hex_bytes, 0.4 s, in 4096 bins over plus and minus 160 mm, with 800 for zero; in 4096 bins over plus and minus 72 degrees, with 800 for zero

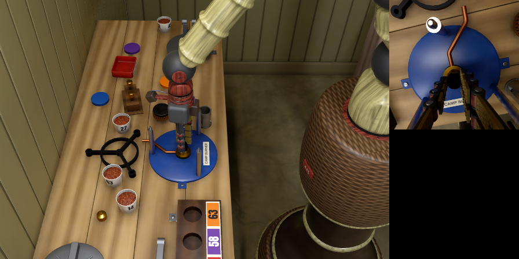R -31 972 851, 1 100 0, 18 0 98, 23. Camera 1030, 0 73 68, 100 0 0

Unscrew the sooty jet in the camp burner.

8008077FA800800800B62
